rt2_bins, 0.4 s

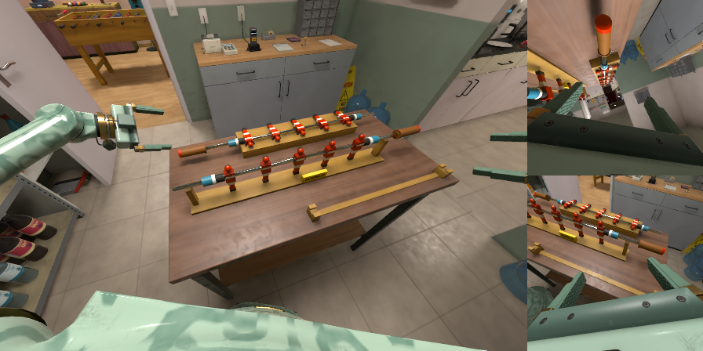R 514 -507 221, 62 60 -51, 78 -56 29, 110. L 559 383 184, 61 -66 -44, 77 36 52, 110. Base. Head 7 50. Camera 131 9 522, 63 8 -77, 12 -99 0

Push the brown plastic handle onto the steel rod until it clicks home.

1 128 128 128 128 128 128 0 128 128 128 128 128 128 0 128 128 128 128 128
